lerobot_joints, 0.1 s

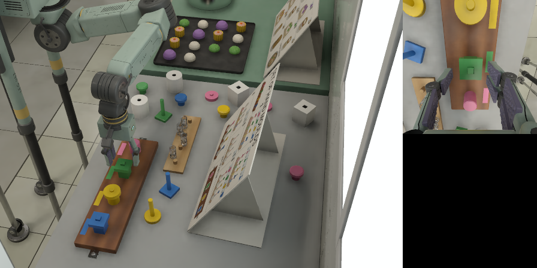R joints -4 106 88 102 74 89 -8, 556 -374 83, 0 0 -100, -100 0 0, 60. Torso joints 606. Base. Camera 992 -1255 1081, -17 70 -69, 98 21 -2
{"j1.pos": -3.9, "j2.pos": 106.3, "j3.pos": 87.8, "j4.pos": 101.9, "j5.pos": 73.8, "j6.pos": 88.6, "j7.pos": -8.1, "grip.pos": 50, "t1.pos": 606.1, "forward.pos": 0.0, "left.pos": 0.0, "turn_left.pos": 0.0}

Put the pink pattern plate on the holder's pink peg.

{"j1.pos": -9.8, "j2.pos": 107.2, "j3.pos": 85.8, "j4.pos": 104.5, "j5.pos": 72.4, "j6.pos": 89.4, "j7.pos": -7.9, "grip.pos": 50, "t1.pos": 606.1, "forward.pos": 0.0, "left.pos": 0.0, "turn_left.pos": 0.0}
